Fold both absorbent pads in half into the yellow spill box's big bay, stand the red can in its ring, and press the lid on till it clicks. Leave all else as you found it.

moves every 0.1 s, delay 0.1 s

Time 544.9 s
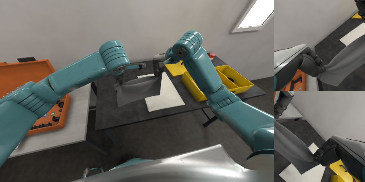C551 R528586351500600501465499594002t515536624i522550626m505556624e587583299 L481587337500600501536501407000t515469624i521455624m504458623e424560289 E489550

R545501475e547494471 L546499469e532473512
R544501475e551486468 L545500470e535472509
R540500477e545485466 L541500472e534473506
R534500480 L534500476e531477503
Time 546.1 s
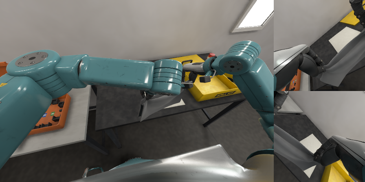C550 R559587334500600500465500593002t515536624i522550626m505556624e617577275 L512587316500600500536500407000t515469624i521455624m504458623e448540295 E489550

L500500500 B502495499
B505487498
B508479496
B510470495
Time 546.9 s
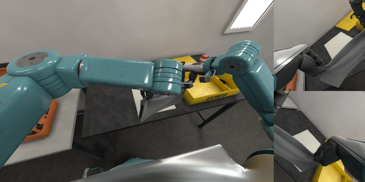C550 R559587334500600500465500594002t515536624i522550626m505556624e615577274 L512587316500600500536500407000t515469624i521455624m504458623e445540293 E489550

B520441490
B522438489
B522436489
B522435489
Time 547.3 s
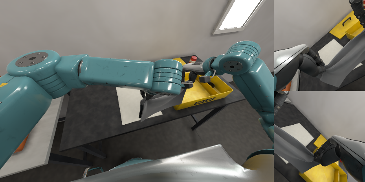C550 R559587334500600500465500594002t515536624i522550626m505556624e614577274 L512587316500600500536500407000t515469624i521455624m504458623e444540293 E489550

B523434489
B523434488
B522436489
B521439489
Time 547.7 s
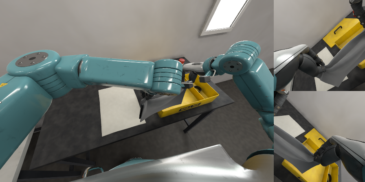C551 R559587333500600500465500594002t515536624i522550626m505556624e614577273 L512587316500600500536500407000t516469624i521455624m504458623e444540292 E489550

B519443490
B518448491
B516453492
B514459493
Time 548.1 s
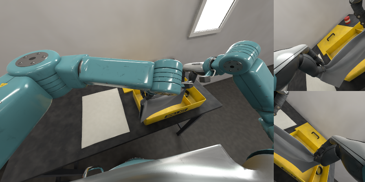C551 R558587334500600500465500594002t515536624i522550626m505556624e614577274 L512587316500600500536500407000t516469624i521455624m504458623e445540293 E489550

B512466494
B510474495
B507482497
B504490498
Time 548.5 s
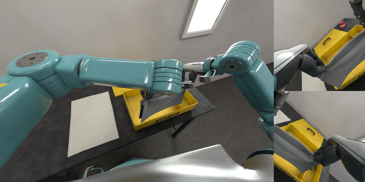C551 R558587333500600500465500594002t515536624i522550626m505556624e616577274 L512587316500600500536500407000t516469624i521455624m504458623e447540294 E489550

hold
hold
hold
hold
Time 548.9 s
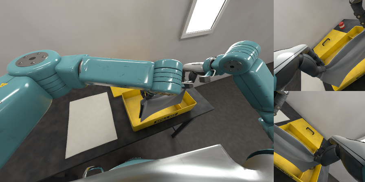C550 R559587334500600500465500594002t515536624i522550626m505556624e617577275 L512587316500600500536500407000t516469624i521455624m504458623e448540295 E489550

hold
hold
hold
hold
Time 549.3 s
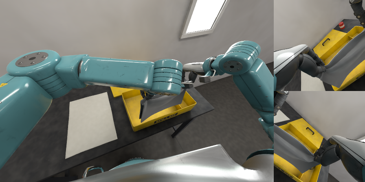C550 R559587334500600500465500594002t515536624i522550626m505556624e617577275 L512587316500600500536500407000t516469624i521455624m504458623e448540295 E489550

hold
hold
hold
hold
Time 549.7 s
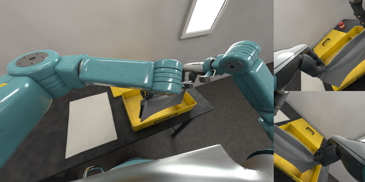C550 R559587334500600500465500594002t515536624i522550626m505556624e617577275 L512587316500600500536500407000t516469624i521455624m504458623e448540295 E489550

hold
hold
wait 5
R500501500 L500501500
R499505498 L499505498
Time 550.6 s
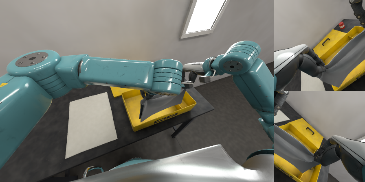C550 R559587334500600500465500594002t515536624i522550626m505556624e617577275 L512587316500600500536500407000t516469624i521455624m504458623e448540295 E489550

R498511495 L498511496e499500500
R498521492 L497521493e498504500
R498530491 L497530491
R499536491 L499536491
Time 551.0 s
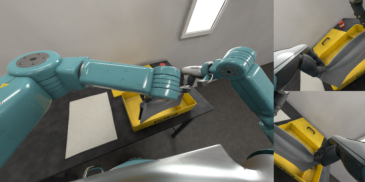C550 R558592332500600500465500594002t515536624i522550626m505556624e618579271 L511591314500600500536500407000t516469624i521455624m504458623e448541295 E489550

R499538494 L500538494500501501500e501527497
R499537501501500500500 L499537501501501501500e499534495
R497535508502500501500 L496535508502500501500e496538493
R493533517504500501500 L493532517504500501500e493536491
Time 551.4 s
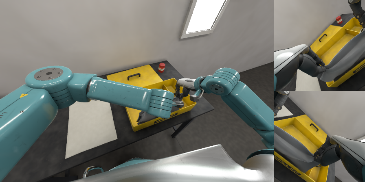C550 R557607330500600501465499594002t515536624i522550626m505556624e617585262 L511607312499600501535501406000t516469624i521455624m504458623e448552294 E489550

R491531523505500502500 L491530524505500502500e492532490
R490528527506500502500 L489529527506500502500e493530490
R490528528506500502500 L489529529506500502500m501507495e493529489
R489528529507500502500 L489529529506500502500e495528487
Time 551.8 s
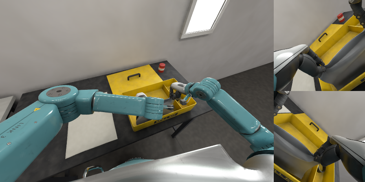C550 R555619337498600505465494593002t515536624i522550626m505557624e611592261 L508619320497600506535506407000t516469624i521455624m504457623e445566290 E489550

R489528529507500502500 L489528529506500502500e497526486
R489528529506500502500 L489528529507500502500e499525486
R489528529506500503500 L489529530507501502500i497521488e502524485
R489528529507500503500 L488529530507501502500e504523485
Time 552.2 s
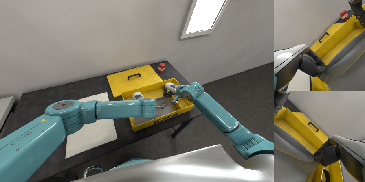C550 R550631349495599514465485593002t514537624i522550625m505557624e603598263 L503631332494599513535515408000t516469624i521454624m505457623e445577284 E489550

R490528529507500502500 L488528529507500502500e508519485
R490527528506500502500i496476487 L489527528506500502500e511513490
R491524527506500502500t506534483m500491496 L490525526506500501500e513506494
R493519520505500502500t506530485 L493519520505500501500
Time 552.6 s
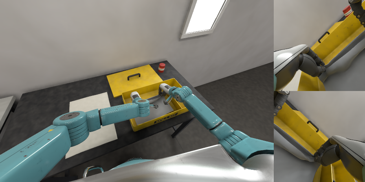C550 R545645363491597523466475591000t514540623i521543623m505557624e594602268 L498644345490597523534525409000t516469624i521454624m505457623e448585279 E489550

R495512513i497484490 L495512514
R498506506 L497506507
R500501503501500500500 L498502503501500500500
hold
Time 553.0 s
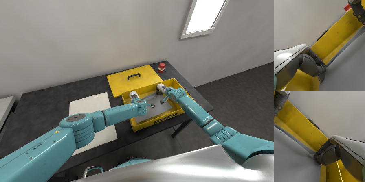C550 R542651369489596527466471589000t512542622i521541622m504558625e589603271 L496650352489596527534529410000t516469624i521454624m505457623e452585278 E489550

hold
Rt507527487i497485491 L499500502t503467486i497521488
R500499501t506518493i499494496m500494497 L499499502t502475491i498511494m500500498
Rt504497500i501511502m500504500 Lt500493498i500490501m499487501
R500499501t503482502i501523503m500510500 L499499501t499506500i501479501m499476503
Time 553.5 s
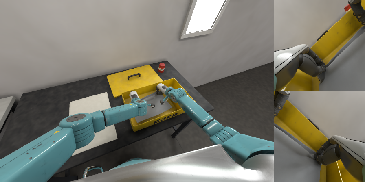C550 R542650369489595528466470589000t512542622i521542622m504558625e589603271 L496650352490596527534529410000t516469624i521454624m505456623e452585278 E489550

R501496500t505480502i501522502m500510500 L499496501t498509500i499479501m500480501
R500491500t504482502i501520501m500509500 L500491500t499512502i498482500m500484501
R500484498t501493500i500515500m500504500 L501484498t499508501i498492500m500494500
R501478497499500500500t500499500i500506500m501500500 L501477497t500502500i499498500
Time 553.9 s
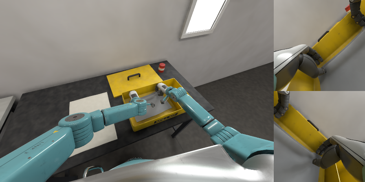C550 R542648369489595528466470589027t515525624i521565625m504570625e589603271 L496648352489596527534529411027t515475624i522433625m504433625e451585278 E489550

R502471494497500499500i500501501m500498500 L502470495498500499500t500499500
R503466492495500498500 L503466492495500498500e486488510
R502462489493500497500 L503462488493500497500
R500462486492500497500i500499500 L500463485491500497500
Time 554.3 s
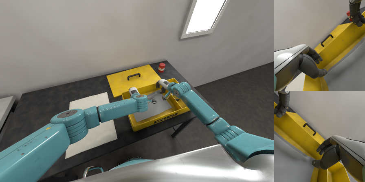C550 R543637367491597524466474590031t515524624i521571625m504569625e593600271 L496637349491597524534526410031t515476624i521430625m504430625e446582281 E489550

R489470484492500498500 L489471484492500498500
R476481483493500498500 L476480484493500498500
R461492483495500498500 L462492484e458499495
R452498484497500499500 L452499484497500499500e451500490
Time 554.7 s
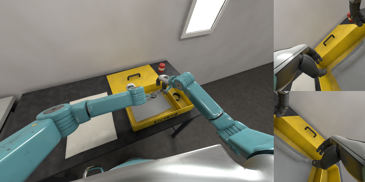C550 R539624360494599514465485592030t515524624i521570625m504569625e593598275 L492624342495599514535515407031t515476625i521430625m504430625e436579283 E489550

R448502483498500499500 L448503483497500499500e449501485
R448503482498500499500 L448503483497500499500e450500481
R448502483498500499500 L448503483497500500500e452497478
R448502483498500499500 L448503483497500500500e454494475
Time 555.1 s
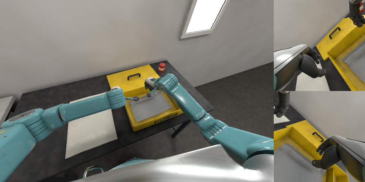C550 R518624353496599510465489593030t515524624i521570625m504569625e579603278 L472624335496599511535511407031t515476625i521430625m504430625e415579276 E489550

R448502483498500499500 L449503483497500499500e455492472
R448503483498500500500e468496511 L449503483e457490469
R448503483498500500500e475490518 L448503483498500499500e460487467
R450503483498500499500e470490515 L448503483497500500500e462484466
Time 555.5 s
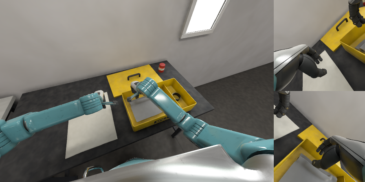C550 R496625345497600507465492593030t515524624i521570625m504569625e564604281 L450625328497600508535508407031t515476625i521430625m504430625e396576265 E489550

R449503483497500499500 L449503484497500500500e466482465
R448502483 L449503483497500499500e469481463
R448501482498500500500e462488507 L448502483e472479462
R449502482498500500500e466480516 L448503483498500499500
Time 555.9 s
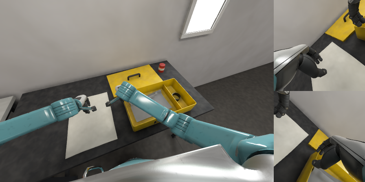C550 R475627338499600504465496594030t515524624i521570625m504569625e548600284 L428627320498600504535504406031t515476625i521430625m504430625e381569249 E489550

R451504484498500500500e468475518 L451504484498500499500
R455507485498500500500e468474514 L455507486498500499500
R466513489498500500500e475479510 L465513489
R478519493e484485506 L477520492499500500500
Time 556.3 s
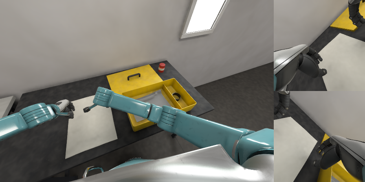C550 R454629331500600501466499594030t515524624i521570625m504569625e534591291 L407628314500600501534501406031t515476625i521430625m504430625e372560234 E489550

R490520497e493492503 L489520496
R498515499e499497502 L497515499
R500508499 L501509500
R500503500
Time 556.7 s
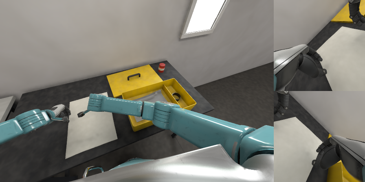C550 R448636329500600500466500594030t515524624i521570625m504569625e529586292 L401636311500600500534500406031t515476625i521430625m504430625e372560231 E489550

hold
hold
R500505500t500497500i500503500m500504500 L500505500t500502500i500498500m500498500
R500512500t500491500i500509500m500509500e499499501 L499511500t500508500i500492500m500492500
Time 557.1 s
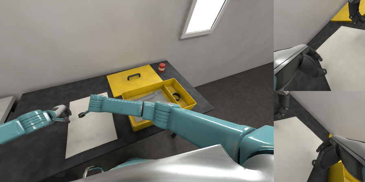C550 R448637329499600500466500594030t515524624i521570625m504569625e529586292 L401637311500600500534500406031t515476625i521430625m504430625e372561232 E489550

R500519500t500486500i500514500m500514500e498497502 L499519500t500513500i500487500m500487500
R500523500t500483500i500517500m500517500e497497502 L499524500t500517500i500483500m500483500
R499526499t500482500i500517500m500517500e495497500 L500526500t500518500i500482500m500482500
R499525500e493497499 L499525500
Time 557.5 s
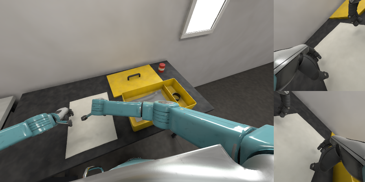C550 R448644329500600500466500594056t515512624i521583626m504583625e529586293 L401644312500600500534500406054t515487625i521418625m504418626e373564233 E489550

R500520500t500493500e494498498 L500520500
R500516500e495499498 L500516499
R500511500 L500511500
R500507500 L500507500
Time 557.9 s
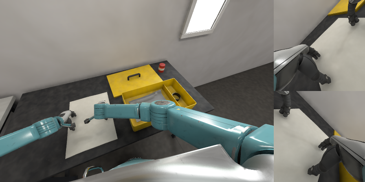C550 R448654329500600500466500594080t515499624i521594626m504594625e526585292 L401653311500600500534500406079t515500625i521406625m504406626e375568234 E489550

R500503500 L500503500
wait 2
Rt500503500i500498500m501497500 Lt500499500i500503500m500502500
Rt500505500i500496500m500495500 Lt500496500i500505500m500505500
hold
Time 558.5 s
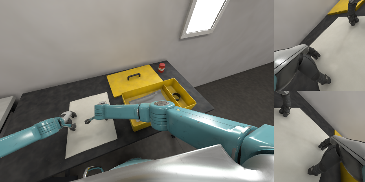C550 R448654329499600500466500594079t515500624i521594626m504593625e525585291 L401654311500600500534501406079t515500625i521407625m504406625e376569235 E489550

Rt500505500i500496500m500495500 Li500505500m500505500
Rt500505500i500496500m500495500 L500501500t500496500i500505500m500505500
Rt500505500i500495500m500495500 Lt500496500i500505500
Rt500505500i500495500m500495500 Lt500496500i500505500m500505500
Rt500505500i500495500m500495500 Lt500496500i500505500m500505500
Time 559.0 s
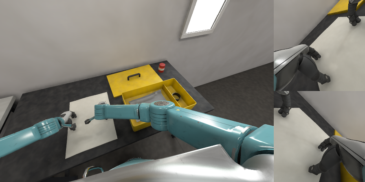C550 R448655329499600500466500594069t515504624i521589625m504588625e526585291 L401654312500600500534501406071t515497624i521413625m504410625e376569235 E489550

Rt500505500i500495500m500495500 Lt500496500i500505500m500505500
Rt500505500i500495500m500495500 Lt500495500i500505500m500505500
Rt500506500i500495500m500495500 Li500505500m500505500
Ri500495500m500495500 Lt500495500i500505500m500505500
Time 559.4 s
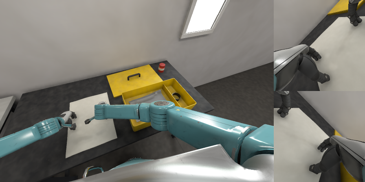C550 R448654329499600500465500594062t515507624i521584625m504584625e526585291 L401654312500600501534501406064t515495624i521417625m504413626e376569235 E489550

Rt500505500i500495500m500495500 Lt500495500i500505500m500505500
Rt500505500i500495500m500495500 Li500505500m500505500
Rt500505500i500495500m500495500 Lt500495500i500505500m500505500
Rt500505500i500495500m500495500 Lt500495500i500505500m500505500
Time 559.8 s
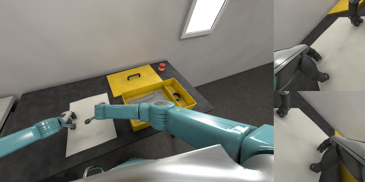C550 R448654329499600500465500594054t515511624i521579626m504580625e526585291 L401654312500600501534501406057t515491624i521421625m504417626e376569235 E489550

Rt500505500i500495500m500495500 Lt500495500i500505500m500506500
Rt500505500i500495500m500495500 Lt500495500i500505500
Rt500505500i500494500m500495500 Lt500495500i500506500m500506500
Rt500505500i500494500m500494500 Lt500495500i500506500m500506500
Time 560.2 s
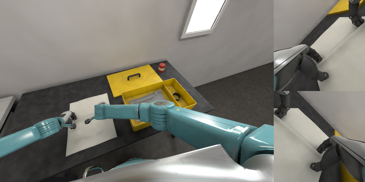C550 R448654329499600500465500594047t515513624i521575626m504577626e526585291 L401654312500600501534501406050t515488624i521425626m504421626e376569235 E489550

Rt500505500i500494500m500494500 Lt500495500i500506500m500506500
Rt500505500i500493500m500494500 Lt500495500i500507500m500506499
Rt500505500i500493500m500494500 Lt500495500i500507499m500507499
Rt500506500i500492499m500493499 Lt500495500i500508499m500507499
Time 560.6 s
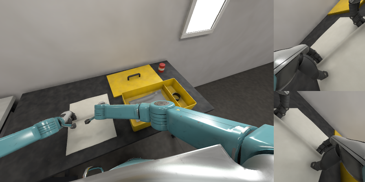C550 R447654329499600500465500594038t515517625i521569626m504571626e526585291 L401654312500600501534501406040t515484625i521431626m504427626e376569235 E489550

Rt500506500i500492499m500493499 Lt500494500i500508500
Rt500506499i500492499m500493499 Lt500494500i500506500m500505500
Rt500507500i500494500m500494500 Lt500493500i500507500m500505500
Rt500507500i500494500m500495500 Lt500493500i500509499m500505500
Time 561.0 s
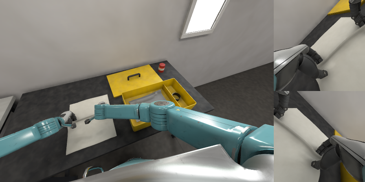C550 R448654329499600500465500594027t515520625i521561626m504564625e525585291 L401654312500600501534501406032t515481625i521436626m504433625e376569235 E489550

Rt500506500i500494500m500495500 Lt500492500i500509499m500506500
Rt500508499i500492499m500494499 Lt500491499i500503499m500506500
Rt500509499i500492499m500494499 Lt500496499m500506500
Ri500492499m500494500 Lm500506500
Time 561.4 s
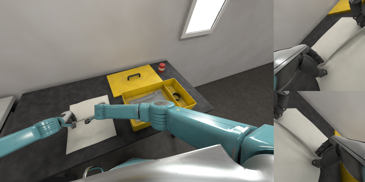C550 R447654329499600500466500594017t515525625i521555626m504558625e525585292 L401654312500600500534501406023t515478625i522440626m504439626e375569235 E489550

Rt500507500i500493499m500495500 Lm500506499
Rt500505500i500493498m500495500 Lm500507499
Rt500502499m500493499 Lm500507499
Ri499497499m500493499 Lt500496499i499503499m500502499
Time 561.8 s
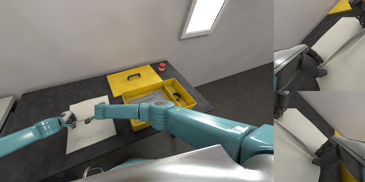C550 R447654329499600500465500594010t515527626i522550626m504555626e525585291 L401654312500600500534501406022t515478625i522440626m504442626e375569235 E489550

Rm500493499 Lt501483496i499511496m501506496
Rt500513497i499493497m500498498 Lt503470491i499518492m501510494
Rt502526493i498484493m501494496 Lt504463486i499522490m501513493
Rt504537486i497477488m501491493 Lt503471488i498518491
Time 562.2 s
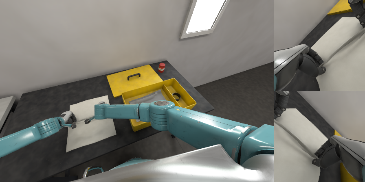C550 R447654329499600500466500594007t515527625i521549625m504550626e525585291 L401654312500600500534500406006t516468623i521447624m504448623e376569235 E489550

Rt504538484i496477488m501490494 Lt503472488i498519491
Rt504537484i497476487 Lt503472488i499520491m501509497
Rm501490494 Lt502471487m501509497
Rt504537484m501489494 Lt503470487i497521490m500510496
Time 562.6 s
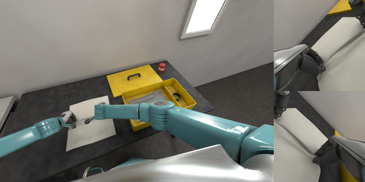C550 R447654329499600500466500594003t516531624i521548625m504550625e525585291 L401654312500600500534500406003t516467623i522447624m505450623e376569235 E489550

Lt503469487i499522490m500510496
Lt503468486
Lt503467485i498523489m501510495
hold
